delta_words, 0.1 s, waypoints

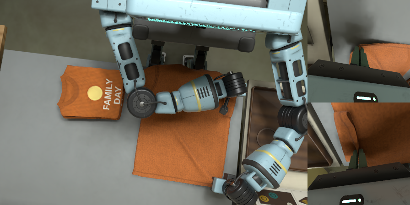R 291 1182 178, 11 99 4, -99 11 9, 4. L 247 1164 -170, -15 99 2, -97 -15 22, 2. Base. Camera 2002, 0 99 11, 100 0 0

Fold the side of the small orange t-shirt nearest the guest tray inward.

R left 5 up 13 away 1 tipaway 0 open 1 L right 0 cw 1 close 2 B500500500
